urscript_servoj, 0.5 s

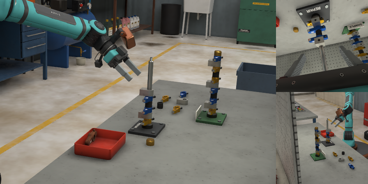R joints -76 -10 117 -53 56 84, 341 518 212, 74 22 -64, -29 96 0, 94. Camera 1331 -882 615, -55 79 -26, 81 58 5
servoj([-1.3283, -0.1698, 2.0389, -0.9275, 0.9716, 1.4662])
rq_move(37)

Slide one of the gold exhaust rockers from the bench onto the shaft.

servoj([-1.4399, 0.0014, 1.8468, -0.9229, 1.0701, 1.5207])
rq_move(11)
